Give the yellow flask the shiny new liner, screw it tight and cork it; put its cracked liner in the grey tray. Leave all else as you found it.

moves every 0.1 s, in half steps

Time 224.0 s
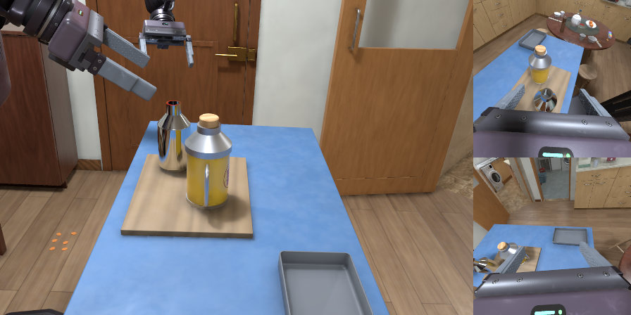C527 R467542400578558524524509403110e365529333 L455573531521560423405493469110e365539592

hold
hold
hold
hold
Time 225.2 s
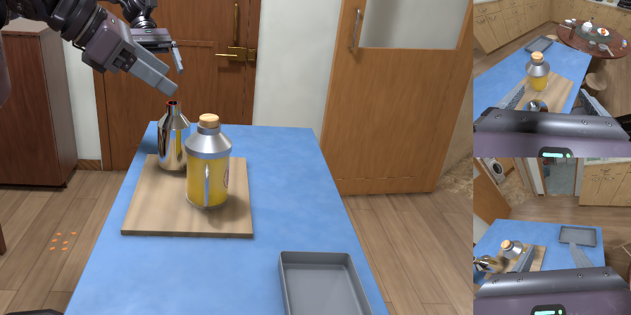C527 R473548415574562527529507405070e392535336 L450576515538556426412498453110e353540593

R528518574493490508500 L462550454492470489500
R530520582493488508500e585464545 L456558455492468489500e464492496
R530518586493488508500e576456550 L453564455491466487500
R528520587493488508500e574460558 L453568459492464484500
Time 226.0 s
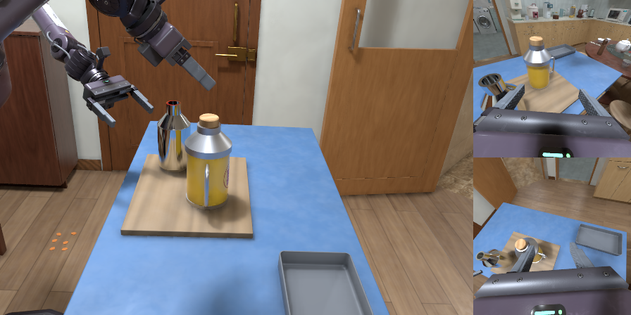C527 R483556446562573530542502409070e423524356 L436600500573540444439502421110e341541593

R504508537497494504500e520476530 L484530479496484493500e537534501
R501516556497492506500e524464541 L495546473495478491500e570562495
R497524579495490507500e533450562 L511568465494470489500e604612479
R495530589493490508500e537460573 L531576465493466490500e606638453
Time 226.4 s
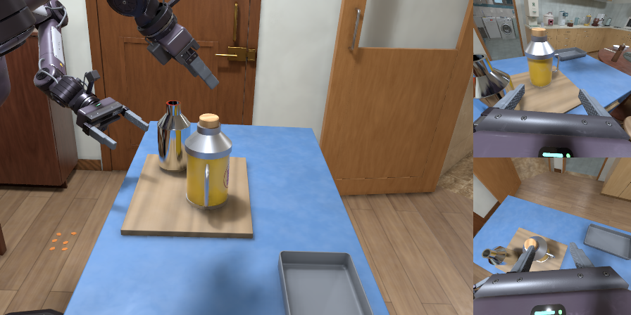C527 R484560460556577531547501412070e429516366 L437612493584533458454503411110e356556591

R488532588493488508500e539480577 L555564471493464488500e592636431
R480538581494488510500e537494573 L568546475492466486500e574616422
R479546570495490507500 L571530480492468489500e557590424
R485546553496492505500 L565520486494476492500
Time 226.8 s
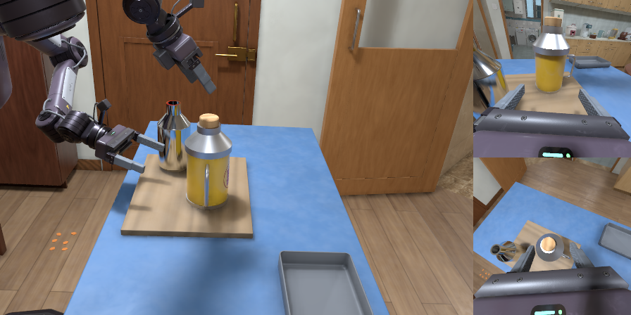C527 R481570478549582531554500416070e437513382 L453622489595523478477500403110e372581575

R494542535497496504500 L556514491497486495500
R499534519 L546510493498492496500
R499524507500498500500 L537506494499496498500
R500512500 L520502496
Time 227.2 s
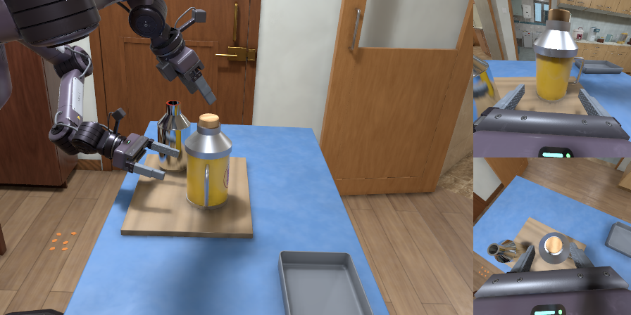C527 R481577482547583531556499417070e439516387 L463624487596521483483500402110e377587568

L505498497
R497500499
hold
hold
hold
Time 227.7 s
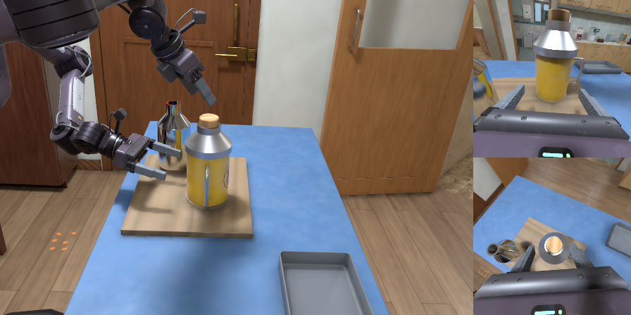C527 R481577482547583531556500417070e440516387 L463624487596521483483500402110e378587568

hold
R496496497 L496498497
hold
hold
hold
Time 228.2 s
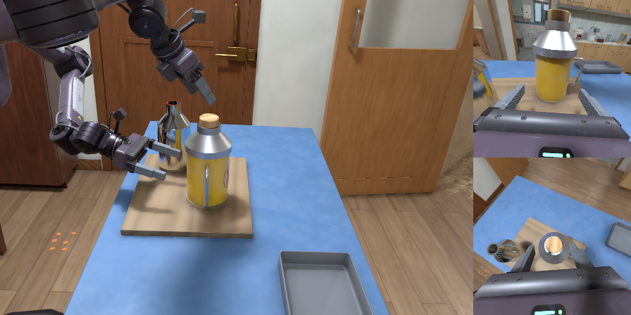C527 R481577482547583531556500417070e439516387 L463624487596521483483500402110e378587568

R500506500 L513500495
R505514502 L530504493
R511528503 L547508491
R514538504500502500500 L558510490
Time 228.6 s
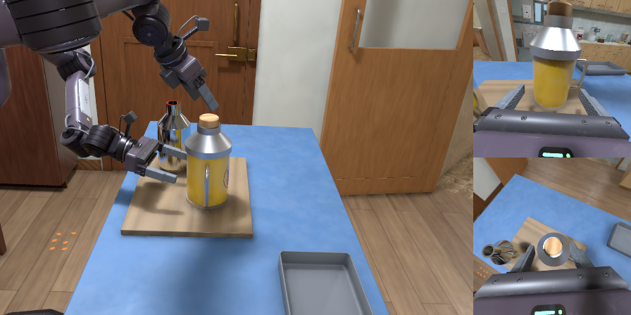C527 R483582482547583531556500417070e440518388 L471626485596521483483500402110e381587565

R511538503 L553508490
R506532503 L547506491
R505526504 L543508491
R502522504 L541508492e525498480
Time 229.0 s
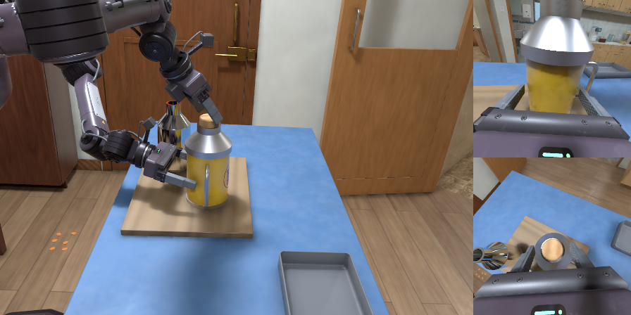C527 R485589483547583531555500417070e442522389 L482628484596521483483500402110e386588561

R501516502 L535506493
R501514502 L528504494
L515502494
hold
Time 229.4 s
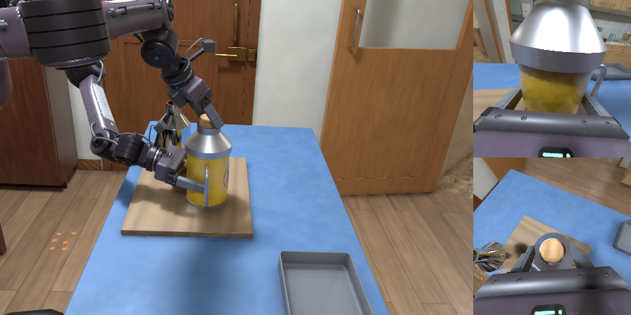C527 R486592484547583531555500417070e442524390 L488629482596521483483500402110e389588558

R497496499
L496498502
R497498499500500500460 L498500501500500500460
R500500500500500500460 L497500499500500500460
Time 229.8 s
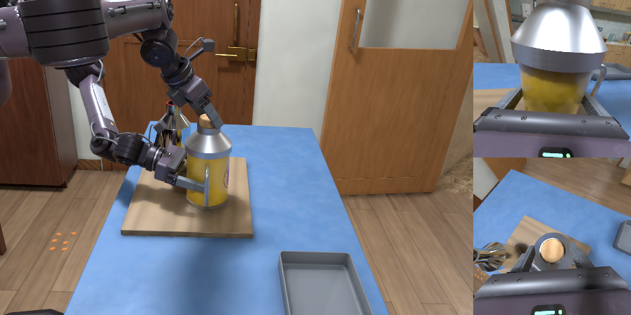C527 R486592484547583531555500417070e442524390 L488629483596521483483500402110e389588558

R500500500500500500460 L497498499500500500460
R497498499
R496498500502500499460 L497498499499500498460
R497498499502500499460 L497498499499500498490
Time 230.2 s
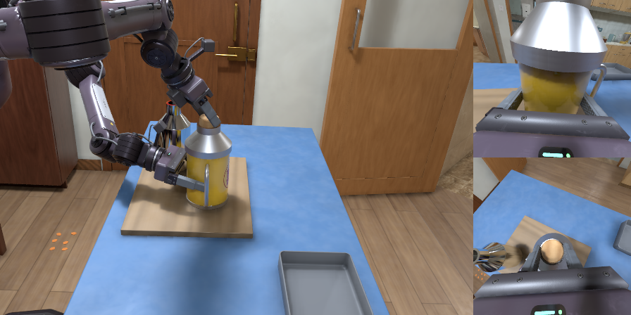C527 R486592484547582531555500417044e442524390 L488629483596521483483500402102e389588558

R497498499500500500490 L497498499500500500490
R497498499500500500490 L497498499500500500490
R497496499500500500490
R497484499
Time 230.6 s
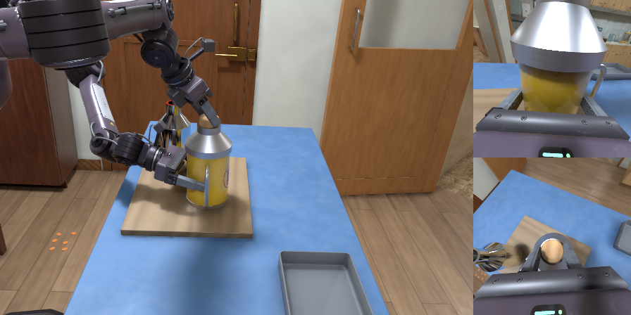C527 R486591484547583531555500417044e442524389 L488629483596521483483500402102e389588558

R497468499
R497456495
R494454485
R487470464500504500500
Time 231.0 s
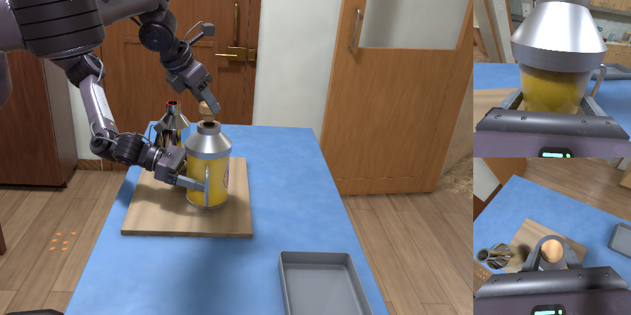C527 R485582481547582531555500416044e441520388 L488629483596521483483500402102e389588558

R482496441500506500500e485496454
R480522424500508500500
R478544416500512500500
R478560416500512500500
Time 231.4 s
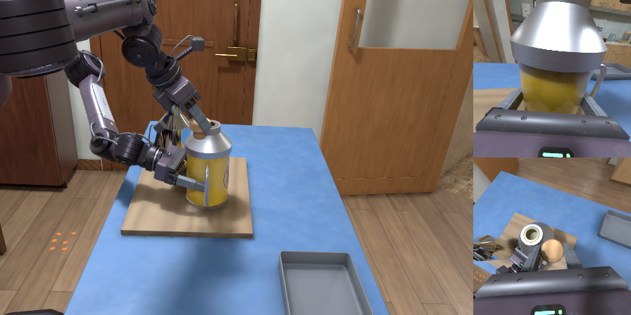C527 R481589465550582528548500412044e436522375 L488629483596521483482500402102e389587558

R479568423500512500500
R481576431498512501500
R482580437498512501500
R483584443500512500500e479538464
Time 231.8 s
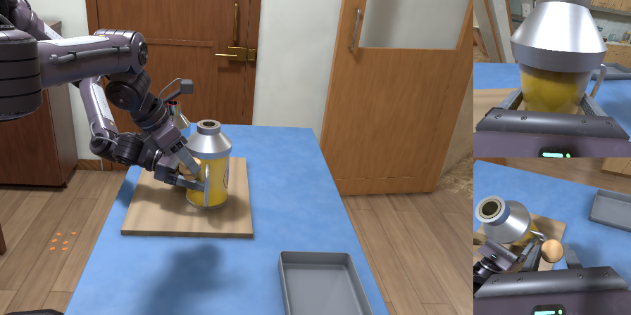C527 R478607449551583522540500408044e431531363 L488629483596521483483500402102e389587558

R486590448500512500500e481536472
R489594458500512500500e488540482
R491594466500512500500e494538492
R491592480500510500500
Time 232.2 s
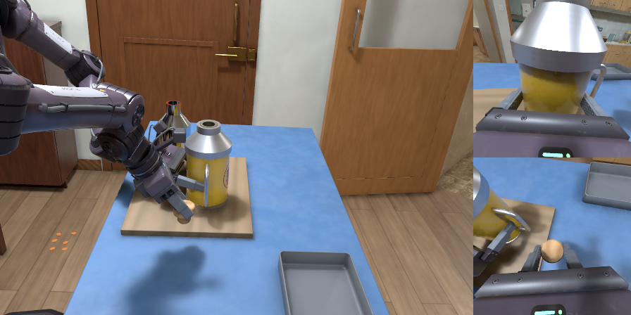C527 R476628440553583517531500405044e427539358 L487629482596521483483500402102e389588558

R494582489499506498500
R495560496
R497536499502500499500
R498522501
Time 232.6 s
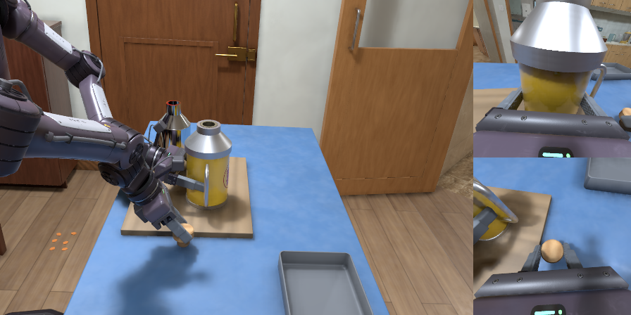C527 R475640439554583517529500404044e428545360 L487629482596521483483500402102e389588558

R496516500500500500500
R497508499
R498502501
hold
hold
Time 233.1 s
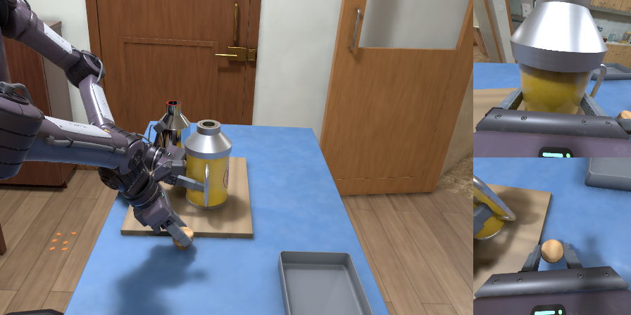C527 R475642439554583516529500404044e428546360 L487629482596521483483500402102e389588558

R498498501
hold
hold
hold
R498498501500500500532
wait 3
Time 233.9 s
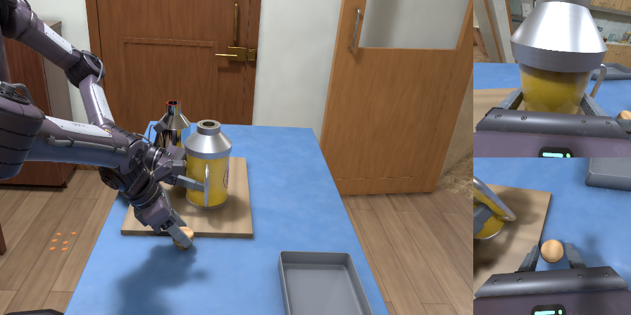C527 R475642439554583517529500404060e428546360 L487629482596521483483500402102e389588558

hold
hold
hold
hold
R496494500
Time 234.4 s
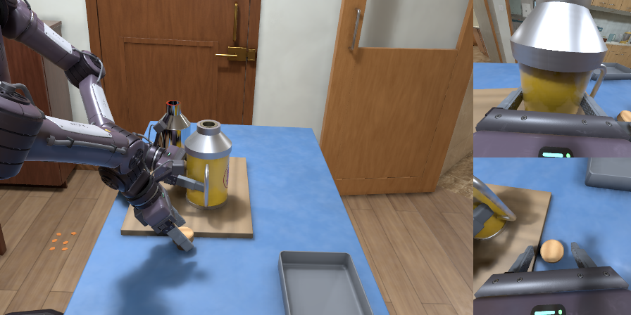C527 R475642439554583517529500404076e428546360 L487629482596521483483500402102e389588558

R492480498
R490460498501506502500
R488438499502516508500
R493424504505524513500
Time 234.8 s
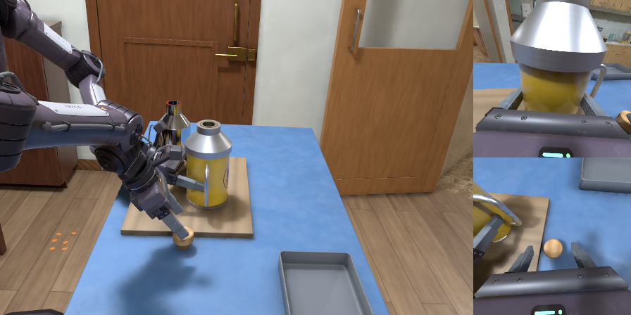C527 R473632439551585514522503402076e427544359 L487629482596521483483500402102e389588558

R500424509504530516500
R509428513505534518500e533466546
R517430518505534518500e538458550
R519432524505534518500e535452556
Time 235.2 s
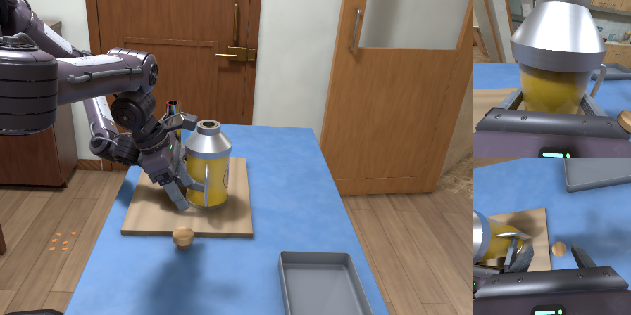C527 R476616442542590506496508400076e433536367 L487629482596521483483500402102e389588558

R521436527505534518500e530438561
R524440532505532518500e525434564
R524442537505532518500e520438567 L498498501
R522444541505532518500e514438574
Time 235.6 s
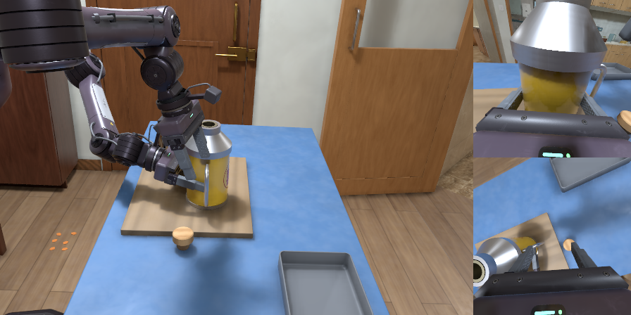C527 R482603450530595500470510405076e439522380 L487629482596521483483500402102e389588558

R519446544504532516500e510442578
R517450550504532516500e506448583
R513454554505532518500e500452586
R509456559505532518500e497462588
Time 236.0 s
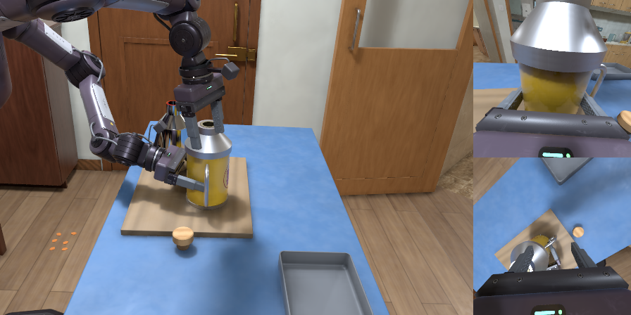C527 R486592461517599498446507416076e440510397 L487629482596521483483500402102e389588558

R504460563505532518500e493472590
R497468567507532517500e490478592
R492478570506530515500e486486593
R490492566505526513500e485496587
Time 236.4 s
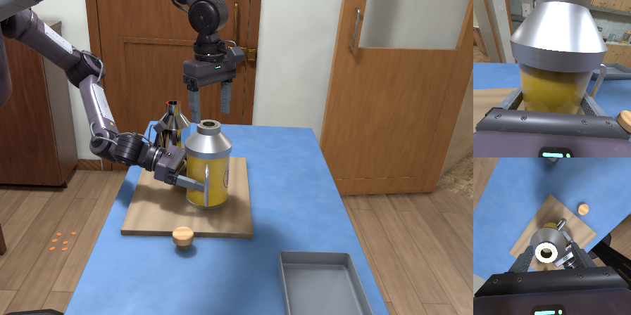C527 R486586477503600499427502432076e437504417 L488629482596521483483500402102e389588558

R490514553503518510500e492512566
R490530532503510505500e503524539
R493538513501504502500 L499498498
R497538499
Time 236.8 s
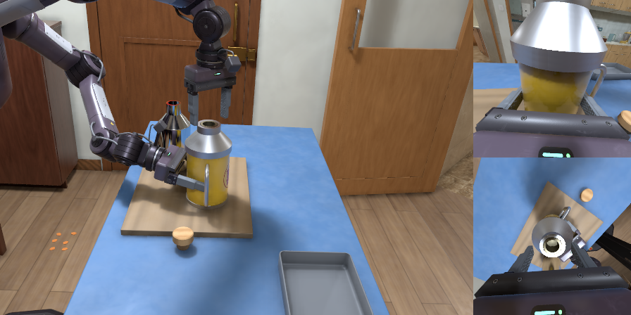C527 R485593483500600500422500438076e437507426 L488629483596521483483500402102e389588558

R498532496
R496522497
R496510497
hold
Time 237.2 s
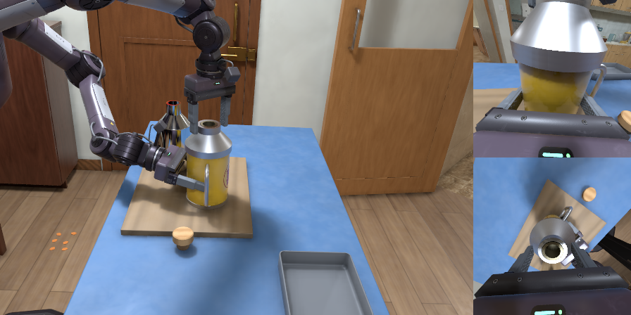C527 R485597483500600500422500437076e438510426 L488629483596521483483500402102e389588558

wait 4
R495498496
hold
hold
hold
R498498496500500500460
R498498496500500500460
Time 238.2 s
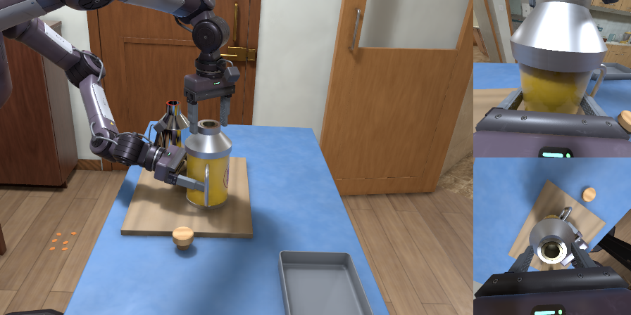C527 R485597483500600500422500437076e438510425 L488629483596521483483500402102e389588558

R496500497502500499460
R496500497
R498498496500500500460
R496498497500500500490
